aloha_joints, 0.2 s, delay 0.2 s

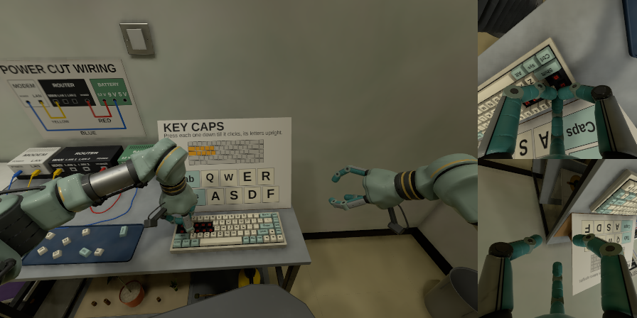R joints -14 59 40 134 108 -98 -7, 395 -406 129, 65 27 -71, 26 80 54, 56, tips 0 -36 147, 31 18 147, -31 18 146. L joints 80 17 -81 97 -140 118 115, 485 28 40, 2 0 -100, 24 97 0, 2, tips 0 9 132, 8 -5 132, -7 -4 132. Torso joints 265. Base. Camera 109 -28 535, 77 -22 -60, -28 -96 0
[1.390, 0.300, -1.419, 1.692, -2.449, 2.068, 2.001, 0.02, 0.000, 0.009, 0.132, 0.008, -0.005, 0.132, -0.007, -0.004, 0.132, -0.238, 1.025, 0.691, 2.331, 1.892, -1.716, -0.125, 0.39, 0.000, -0.036, 0.147, 0.031, 0.018, 0.147, -0.031, 0.018, 0.146, 0.265, 0.000, 0.000, 0.000]

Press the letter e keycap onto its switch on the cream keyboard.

[1.432, 0.703, -1.414, 2.134, -2.616, 1.917, 1.926, 0.15, 0.000, 0.019, 0.133, 0.016, -0.009, 0.133, -0.016, -0.009, 0.132, -0.239, 1.024, 0.693, 2.331, 1.893, -1.717, -0.127, 0.39, 0.000, -0.036, 0.147, 0.031, 0.018, 0.147, -0.031, 0.018, 0.146, 0.265, 0.000, 0.000, 0.000]
